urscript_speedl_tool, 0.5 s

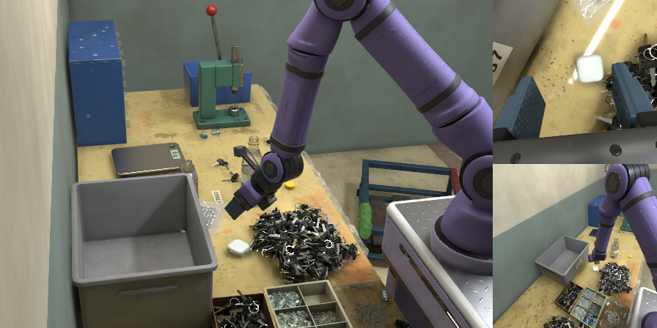R 18 896 1389, -46 81 37, 61 -1 79, 66. Camera 1060, 2 49 87, 100 -3 0

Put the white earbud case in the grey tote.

speedl(in_tool([-0.048, 0.019, 0.134, 0.00, -0.02, 0.02]), a=5)
rq_move(76)
